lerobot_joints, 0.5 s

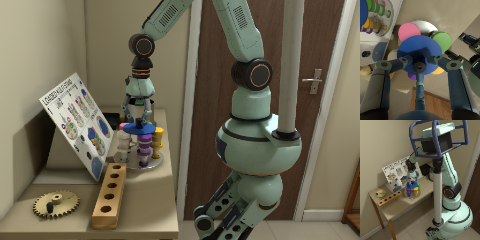R joints -14 15 119 -2 38 -167, 384 98 957, 0 1 -100, -100 -4 0, 36, tips 0 -27 147, 22 13 146, -23 13 146. Torso joints 278. Base. Camera 349 1044 1292, -10 -94 -33, -99 9 7
{"j1.pos": -13.8, "j2.pos": 14.8, "j3.pos": 119.4, "j4.pos": -2.4, "j5.pos": 38.4, "j6.pos": -166.6, "grip.pos": 26, "thumb_x.pos": 0.0, "thumb_y.pos": -26.7, "thumb_z.pos": 146.8, "index_x.pos": 22.1, "index_y.pos": 12.7, "index_z.pos": 146.5, "middle_x.pos": -22.8, "middle_y.pos": 13.2, "middle_z.pos": 146.4, "t1.pos": 278.4, "forward.pos": 0.0, "left.pos": 0.0, "turn_left.pos": 0.0}

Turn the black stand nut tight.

{"j1.pos": -13.8, "j2.pos": 14.8, "j3.pos": 119.4, "j4.pos": -2.4, "j5.pos": 38.4, "j6.pos": -164.8, "grip.pos": 19, "thumb_x.pos": 0.0, "thumb_y.pos": -20.7, "thumb_z.pos": 146.8, "index_x.pos": 18.1, "index_y.pos": 10.8, "index_z.pos": 146.5, "middle_x.pos": -18.8, "middle_y.pos": 11.2, "middle_z.pos": 146.4, "t1.pos": 278.4, "forward.pos": 0.0, "left.pos": 0.0, "turn_left.pos": 0.0}
